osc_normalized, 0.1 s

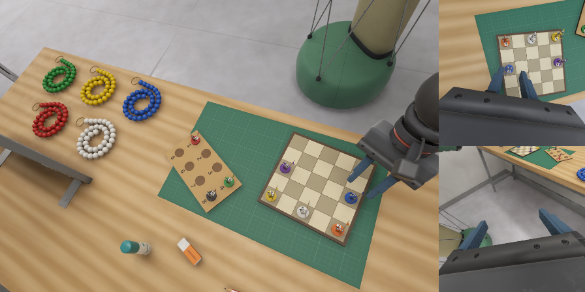R 654 -40 144, -12 85 -52, 98 19 9, 110. L 627 790 78, 42 15 -89, 34 -94 1, 33. Camera 847 858 607, 2 -45 -89, -92 34 -19

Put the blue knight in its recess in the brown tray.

[0.004, -0.003, -0.001, 0.000, 0.000, 0.000, -1.00, -0.002, 0.000, -0.016, 0.000, 0.000, 0.000, 0.39]
